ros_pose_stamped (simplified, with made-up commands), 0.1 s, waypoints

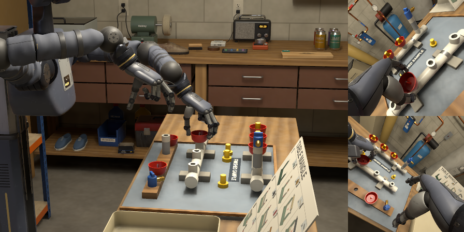R 471 -390 1129, 0 0 -100, 100 0 0, 96, tips 15 -12 123, 24 105 124, 6 106 125, -10 40 67, -21 39 60. L 603 -171 974, 1 -2 -100, -94 34 -2, 60, tips 15 -9 124, 24 -84 125, 7 -84 125, -10 -41 58, -22 -39 53. Camera 684 -1976 1600, -9 95 -30, 100 9 -1
right_pose: {position: {x: 0.4708, y: -0.3897, z: 1.1289}, orientation: {x: -0.707, y: -0.707, z: 0.000, w: 0.000}}
right_gripper: {position: 0.0960}
right_thumb: {thumb_x: 0.0150, thumb_y: -0.0123, thumb_z: 0.1230}
right_index: {index_x: 0.0237, index_y: 0.1054, index_z: 0.1243}
right_middle: {middle_x: 0.0060, middle_y: 0.1063, middle_z: 0.1253}
right_ring: {ring_x: -0.0100, ring_y: 0.0404, ring_z: 0.0666}
right_little: {little_x: -0.0212, little_y: 0.0389, little_z: 0.0600}
left_pose: {position: {x: 0.6030, y: -0.1714, z: 0.9739}, orientation: {x: -0.573, y: 0.819, z: -0.010, w: 0.001}}
left_gripper: {position: 0.0604}
left_thumb: {thumb_x: 0.0151, thumb_y: -0.0089, thumb_z: 0.1242}
left_index: {index_x: 0.0242, index_y: -0.0841, index_z: 0.1254}
left_middle: {middle_x: 0.0066, middle_y: -0.0844, middle_z: 0.1254}
left_ring: {ring_x: -0.0100, ring_y: -0.0406, ring_z: 0.0583}
left_little: {little_x: -0.0217, little_y: -0.0395, little_z: 0.0529}

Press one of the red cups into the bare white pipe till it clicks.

right_pose: {position: {x: 0.4706, y: -0.3894, z: 1.1292}, orientation: {x: -0.707, y: -0.707, z: 0.000, w: 0.000}}
right_thumb: {thumb_x: 0.0149, thumb_y: -0.0120, thumb_z: 0.1231}
right_middle: {middle_x: 0.0054, middle_y: 0.1063, middle_z: 0.1253}
right_ring: {ring_x: -0.0102, ring_y: 0.0396, ring_z: 0.0664}
right_little: {little_x: -0.0212, little_y: 0.0386, little_z: 0.0603}
left_pose: {position: {x: 0.6033, y: -0.1710, z: 0.9768}, orientation: {x: -0.573, y: 0.819, z: -0.010, w: 0.001}}
left_gripper: {position: 0.0610}
left_thumb: {thumb_x: 0.0154, thumb_y: -0.0090, thumb_z: 0.1242}
left_index: {index_x: 0.0242, index_y: -0.0839, index_z: 0.1254}
left_middle: {middle_x: 0.0066, middle_y: -0.0843, middle_z: 0.1254}
left_ring: {ring_x: -0.0101, ring_y: -0.0404, ring_z: 0.0619}
left_little: {little_x: -0.0210, little_y: -0.0393, little_z: 0.0562}
